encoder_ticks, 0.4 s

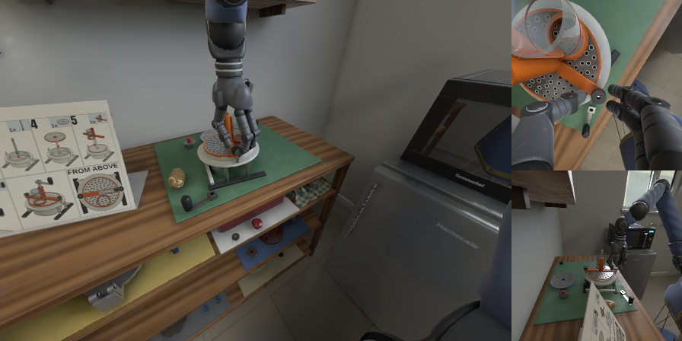R joints 154 21 -127 120 -51 46 -36, 581 -47 146, 0 1 -100, -74 -67 -1, 35, tips 0 -29 176, 15 28 178, -15 28 178. Torso joints 398. Base. Camera 139 -21 388, 78 -15 -61, -20 -98 0
3799,2283,601,3415,1466,2567,1635,35,0,-29,176,15,28,178,-15,28,178,398,0,0,2048

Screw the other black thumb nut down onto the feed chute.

3830,2261,559,3419,1525,2575,1138,34,0,-29,176,15,27,178,-15,27,178,398,0,0,2048
